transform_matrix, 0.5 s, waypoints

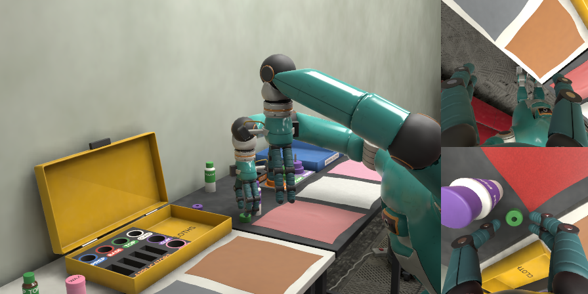R 519 -203 43, 1 0 -100, -29 96 0, 47, tips 0 -33 146, 12 32 146, -12 32 146. L 502 208 247, 0 0 -100, 0 -100 0, 126, tips 0 75 145, 12 -74 147, -12 -74 147. Base. Camera 708 1255 597, -8 -97 -24, -100 9 -3
right matrix: -0.957 -0.290 0.006 0.519 -0.290 0.957 0.002 -0.203 -0.006 0.000 -1.000 0.043; gripper: 0.047; thumb: 0.000 -0.033 0.146; index: 0.012 0.032 0.146; middle: -0.012 0.032 0.146
left matrix: 1.000 0.001 0.000 0.502 0.001 -1.000 -0.001 0.208 0.000 0.001 -1.000 0.247; gripper: 0.126; thumb: 0.000 0.075 0.145; index: 0.012 -0.074 0.147; middle: -0.012 -0.074 0.147
base: 0.000 0.000 0.000

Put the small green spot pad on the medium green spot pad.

right matrix: -0.957 -0.291 0.006 0.519 -0.291 0.957 0.003 -0.203 -0.007 0.001 -1.000 0.020; index: 0.012 0.032 0.147; middle: -0.012 0.032 0.147
